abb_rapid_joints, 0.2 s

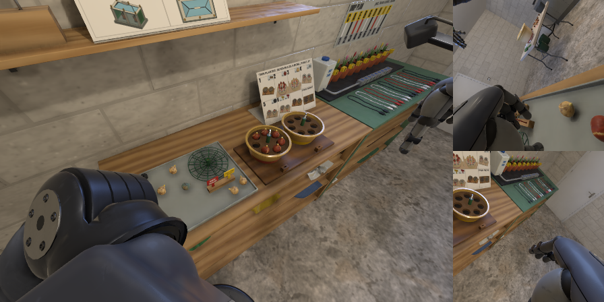R joints 98 20 -70 97 -116 102 -111, 553 -27 462, 0 0 -100, 100 0 0, 96, tips 15 -12 123, 21 106 124, 4 106 125, -13 107 122, -28 104 102. L joints -52 15 63 106 111 -92 -121, 141 456 118, 49 -10 -87, -38 87 -31, 23, tips 15 -20 124, 15 -73 125, 6 -43 74, -10 -40 66, -22 -39 60. Torso joints 847. Base. Head 43 47. Camera 108 54 698, 49 46 -73, 68 -73 0
T_ROB_R: MoveAbsJ [98.0,20.2,-69.5,97.2,-116.2,101.9,-110.7], vmax, fine, tool0;
T_ROB_R: g_MoveTo 96.0;
T_ROB_R: Set_thumb [14.9,-11.9,123.1];
T_ROB_R: Set_index [21.1,105.6,124.2];
T_ROB_R: Set_middle [3.9,106.2,125.3];
T_ROB_R: Set_ring [-12.5,106.7,121.6];
T_ROB_R: Set_little [-28.2,104.3,102.2];
T_ROB_L: MoveAbsJ [-52.2,15.3,63.1,105.8,110.5,-91.6,-120.8], vmax, fine, tool0;
T_ROB_L: g_MoveTo 23.2;
T_ROB_L: Set_thumb [14.9,-20.1,124.5];
T_ROB_L: Set_index [15.5,-73.4,125.2];
T_ROB_L: Set_middle [5.9,-43.0,73.9];
T_ROB_L: Set_ring [-9.9,-39.8,66.0];
T_ROB_L: Set_little [-21.6,-38.8,59.5];
Set_torso [846.8];
Set_base [0.0,0.0,0.0];
Set_head [43.1,47.3];

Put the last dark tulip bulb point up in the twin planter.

T_ROB_R: MoveAbsJ [98.0,20.1,-69.6,97.0,-116.2,101.8,-110.7], vmax, fine, tool0;
T_ROB_L: MoveAbsJ [-53.8,9.0,63.2,103.9,107.4,-95.1,-139.0], vmax, fine, tool0;
T_ROB_L: Set_thumb [15.7,-20.1,124.5];
T_ROB_L: Set_index [15.4,-73.1,125.1];
T_ROB_L: Set_middle [5.8,-43.2,74.2];
T_ROB_L: Set_ring [-9.9,-39.7,66.0];
T_ROB_L: Set_little [-21.4,-38.8,59.5];
Set_base [0.0,0.1,0.0];
